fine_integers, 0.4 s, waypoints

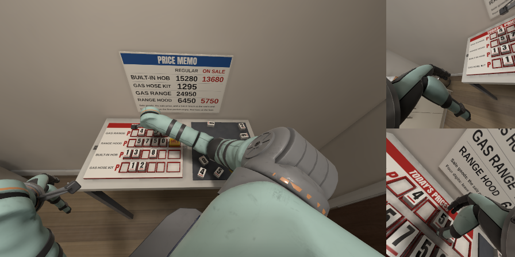R 535 -305 51, 0 0 -100, 72 -70 0, 48, tips 13 9 105, 18 69 105, 4 69 105. L 397 82 218, 0 0 -100, -100 0 0, 81, tips 13 10 103, 18 -89 104, 3 -90 105. Base. Head -47 47. Camera 82 -59 631, 42 -50 -76, -73 -69 5
53490,-30475,5123,-28920,-12233,-3,4796,1257,875,10459,1802,6913,10521,375,6949,10542,39678,8209,21763,22211,-22203,-53,8060,1280,1032,10332,1780,-8901,10427,344,-8951,10525,0,0,0,-8160,8134

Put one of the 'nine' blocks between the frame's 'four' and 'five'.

43982,-39461,7013,-25345,-18414,-16,4794,1271,830,10458,1798,6856,10525,374,6942,10547,39623,8146,21785,22216,-22206,-63,8060,1280,1032,10332,1780,-8901,10427,344,-8951,10525,0,1,-1,-8155,8135
